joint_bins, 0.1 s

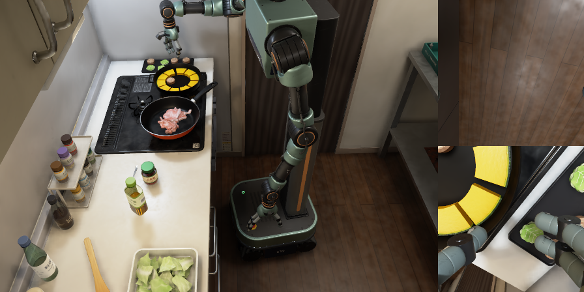R joints 5 56 93 57 -98 63, 427 -514 1003, -2 1 -100, 50 -87 -2, 43, tips 0 -31 146, 12 29 146, -12 29 147. L joints -17 6 43 0 -20 1, 139 315 555, 10 9 -99, -99 4 -9, 126, tips 0 75 145, 12 -74 147, -12 -74 147. Torso joints 847. Base. Camera 434 1231 2063, -8 -69 -72, -99 16 -5

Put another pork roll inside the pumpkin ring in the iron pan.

125 136 114 133 135 91 87 128 128 128 128 128 128 128 128 128 128 128 128 128 128 128 255 128 128 128 128 128 128 128 128 128 128 128 128 128
